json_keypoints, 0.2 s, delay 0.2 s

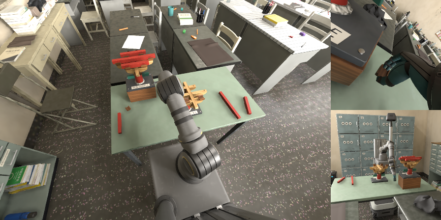R 661 -6 78, 3 10 -99, 97 -26 0, 28, tips 14 20 104, 18 60 106, 4 60 105. Base. Head -15 57. Camera 8 141 763, 53 -14 -84, -26 -97 0
{"arm": {"points": [657.6, -18.5, 197.1, 637.9, 0.1, 77.8, 683.8, -12.2, 77.8], "thumb": [14.3, 20.3, 104.4], "index": [17.9, 60.5, 106.0], "middle": [4.0, 60.5, 105.2]}, "base": [0.0, 0.0, 0.000], "head": [-0.263, 0.994]}

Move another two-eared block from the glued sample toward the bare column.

{"arm": {"points": [644.1, -68.3, 252.6, 638.1, -47.9, 133.4, 666.0, -64.7, 133.6], "thumb": [14.5, 30.6, 101.9], "index": [18.3, 54.6, 105.3], "middle": [4.6, 56.5, 103.6]}, "base": [0.0, 0.2, 0.000]}
